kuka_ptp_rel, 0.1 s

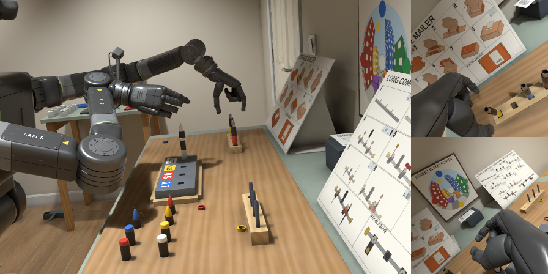R joints 75 -1 -71 111 -7 -115 142, 508 96 203, 76 51 -39, 58 -81 6, 3, tips 15 33 123, 16 60 124, 6 43 74, -10 41 66, -21 39 59. L joints 95 51 -75 74 72 -69 22, 645 365 122, 0 0 -100, -100 0 0, 44, tips 15 -7 124, 15 -88 126, 6 -44 74, -10 -40 66, -22 -39 60. Torso joints 231. Base. Camera 581 -996 371, -2 97 -24, 100 0 -10

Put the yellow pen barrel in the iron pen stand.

R: PTP_REL {A1 1.75, A2 3.37, A3 2.79, A4 0.46, A5 5.57, A6 2.09, A7 -4.98}
R: GRIP(9.7)
L: PTP_REL {A1 0.14, A2 -0.06, A3 0.02, A4 0.05, A5 -0.03, A6 -0.14, A7 0.08}
L: GRIP(27.0)
L: SET_thumb({thumb_x -0.1, thumb_y -2.7, thumb_z 0.1})
L: SET_index({index_x -0.1, index_y 2.9, index_z -0.1})
SET_torso({t1 -1.0})
